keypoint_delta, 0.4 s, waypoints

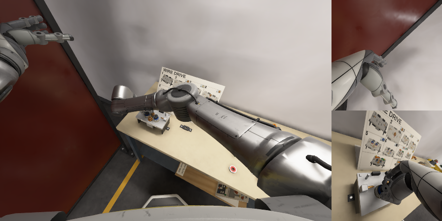R -117 654 506, 0 100 0, 94 0 35, 22, tips 15 31 134, 26 68 136, 6 69 136, -11 45 60. L -313 147 404, 51 10 85, 85 7 -52, 104, tips 9 10 133, 25 -112 135, 6 -113 135, -11 -113 131. Base. Camera 781, 0 78 62, 100 0 0

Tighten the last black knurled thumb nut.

R501498501515501471484501529t500497500i500504500m500504499r500501500 L500500500501500499501499499
